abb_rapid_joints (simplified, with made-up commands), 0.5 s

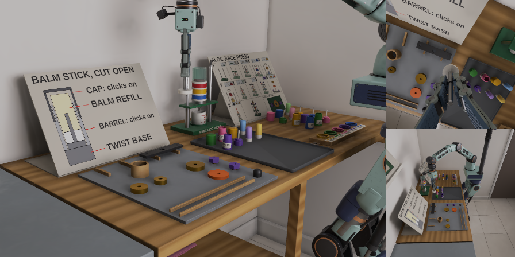R joints -39 52 8 53 -6 75 9, 510 444 265, 0 2 -100, 59 -81 -1, 13. Torso joints 384. Base. Camera -402 1438 441, 64 -72 -26, -75 -66 1
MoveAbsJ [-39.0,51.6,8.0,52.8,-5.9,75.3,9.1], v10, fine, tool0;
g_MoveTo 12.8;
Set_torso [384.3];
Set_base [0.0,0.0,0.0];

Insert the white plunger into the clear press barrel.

MoveAbsJ [-30.1,47.7,7.1,50.3,-5.1,81.9,2.0], v300, fine, tool0;
g_MoveTo 8.4;
